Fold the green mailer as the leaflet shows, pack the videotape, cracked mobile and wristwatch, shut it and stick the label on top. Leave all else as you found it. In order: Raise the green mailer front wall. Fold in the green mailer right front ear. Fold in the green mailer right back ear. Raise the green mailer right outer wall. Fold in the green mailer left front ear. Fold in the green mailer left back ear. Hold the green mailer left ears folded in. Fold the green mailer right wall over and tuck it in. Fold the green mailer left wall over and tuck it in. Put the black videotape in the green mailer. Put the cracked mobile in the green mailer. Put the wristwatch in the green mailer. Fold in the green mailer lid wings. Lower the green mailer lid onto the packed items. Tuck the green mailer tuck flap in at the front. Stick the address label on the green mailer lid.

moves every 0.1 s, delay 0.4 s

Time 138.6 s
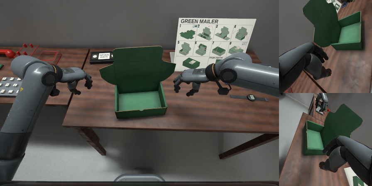C554 R549623343492600497415495552032t517523624i526571624m506570624r487540567e624549266 L436621349498600503436500423031t516477623i526429624m506430624r487460567e402609251 E500554

R517491497492513503500 L479500520500488500500e503499514
R510495498495508502500 L489500511500494500500e503500508
R504499499498503501500
hold
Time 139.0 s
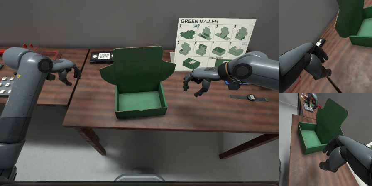C555 R557619341484598487429498570032t517523624i526571624m506570624r487540567e625543260 L422621362501600500458500409031t516477623i526429624m506430624r487460567e402608259 E500554

hold
R499500500
hold
Rt500499500i500502501
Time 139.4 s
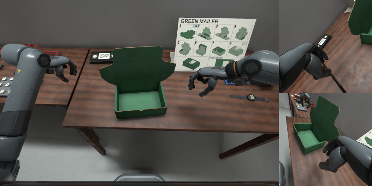C555 R561617341480596483436500577032t517523624i526571624m506570624r487540567e625539257 L417621366501600499465500406031t516477623i526429624m506430624r487460567e402607263 E500554

Rt500492501i501510502m500506501r500499505
Rt500479501i502521502m500518502r500501524
Rt500471499i503529499m500525502r499527549
Rt500473497m500528499r496555548
Ri501513497m500520498r495562525
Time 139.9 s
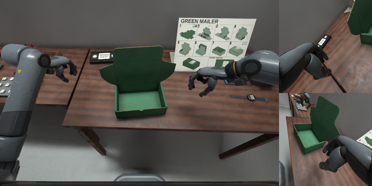C555 R561617341480596483436500577032t517523624i526571625m506570624r487540567e625539257 L418621366501600500465500406031t516477623i526429624m506430624r487460567e403607263 E500554

hold
Rr498518498
hold
Lt500502501i500497501m500499500
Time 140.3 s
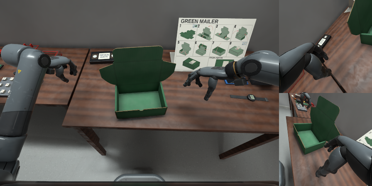C555 R561617341480596483436500577088t517494624i529601625m506597627r486565617e625539258 L418621366501600500465500406031t516477623i526429624m506430624r487460567e403607263 E500554

Lt500516502i502481500m500489501r500500506
Lt500535499i504461494m500472499r500490528
Lt501547490i505455487m500455491r497452546
Lt501541484i504464485m500453484r494425534
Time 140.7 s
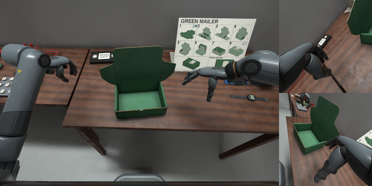C555 R560617341480596483436500577096t517487622i529606623m506607625r482606621e625539258 L418621366501600500465500406031t516477623i526429624m506430624r487460567e402607263 E500554

Lt501527484i502478487r494428508
Lm500485490
Lr498484493
Lr499490495
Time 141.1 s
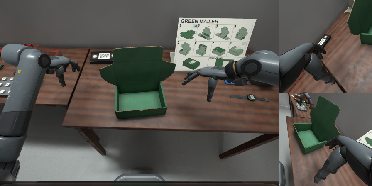C555 R561617341480596483436500577096t517487622i529606623m506607625r482607621e625539258 L418621366501600500465500406096t516510623i529392619m506401623r487448599e402607263 E500554

Lt500501498
hold
L499500499
L497500496500499500500 B502500498
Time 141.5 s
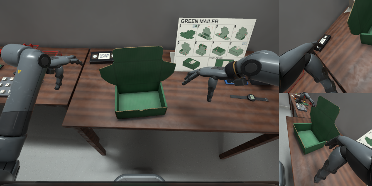C555 R561617341480596483436500577096t517487622i529606623m506607625r482607621e625539258 L418621366501600500465500406096t517536608i532371607m506370608r480376607e402607263 E500554

R502500499 L496500494 B504500495
R504500498500501500500 L496500492 B506500492
R506500497 L496500489500499500500 B508500488
R506500497500502500500 L494500485 B510500486
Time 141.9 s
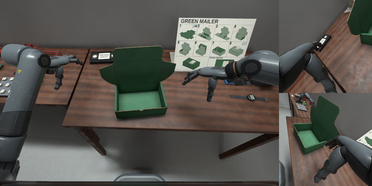C555 R561617341480596483436500577096t517487622i529606623m506607625r482607621e625539257 L417621366501600500465500406096t517536606i532370607m506369607r480370604e402607263 E500554

R505500498 L492501482500498500500 B512500484
R504500498 L488500479499497500500 B514500483
R503500498500501500500 L486500477499497500500 B515500481
R503500499 L485500475500497500500 B515500480
